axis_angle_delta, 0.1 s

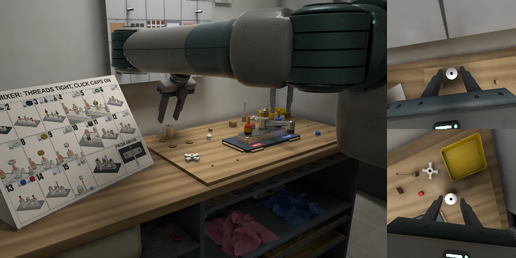R 704 -363 76, 0 -1 -100, -46 -89 1, 55. L 823 101 84, 46 2 -89, 5 -100 0, 55. Base. Camera -225 639 398, 81 -50 -29, -53 -85 0

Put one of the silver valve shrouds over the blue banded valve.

right position: 0.0 0.0 0.0; rotation: 0.57 -0.82 -0.07 0.1
left position: 0.3 0.1 -0.4; rotation: 0.07 -0.99 0.09 0.4
base: 0.0 0.0 0.0
